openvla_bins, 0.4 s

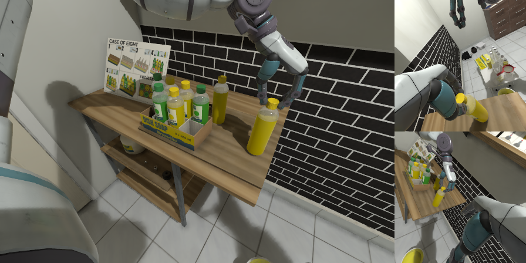R 377 6 157, 0 76 65, 1 -65 76, 119, tips 21 -14 152, 30 130 154, 6 130 155. L 215 -87 448, 0 75 66, -95 -20 22, 22, tips 22 -35 153, 30 -80 154, 6 -74 154. Base. Camera 450, 0 -76 -65

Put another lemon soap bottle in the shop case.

128 128 128 128 128 128 255 128 128 128 128 128 128 128 128 128 98 108 113 127 80 87 13 129 122 126 128 132 127 128 131 127 128 128 128
